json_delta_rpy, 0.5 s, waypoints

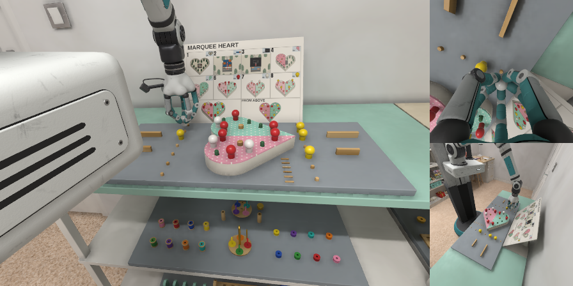R 608 192 870, 0 0 -100, 98 -21 0, 18, tips 0 -16 145, 15 -5 145, 11 13 145, -10 14 146, -16 -4 145. Base. Camera 58 -228 1179, 75 42 -52, 45 -89 -8

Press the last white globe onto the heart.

{"arm": {"position": {"x": 23.5, "y": -93.4, "z": 58.5}, "rotation": {"roll": -0.1, "pitch": 0.3, "yaw": 1.3}, "grip": 0.09, "thumb": {"thumb_x": 0.0, "thumb_y": 25.0, "thumb_z": -17.9}, "index": {"index_x": -34.4, "index_y": 11.4, "index_z": -29.7}, "middle": {"middle_x": -21.5, "middle_y": -28.8, "middle_z": -28.0}, "ring": {"ring_x": 22.3, "ring_y": -29.4, "ring_z": -29.1}, "little": {"little_x": 34.9, "little_y": 9.2, "little_z": -28.0}}, "base": {"forward": 0.0, "left": 0.1, "turn_left": 0.0}}
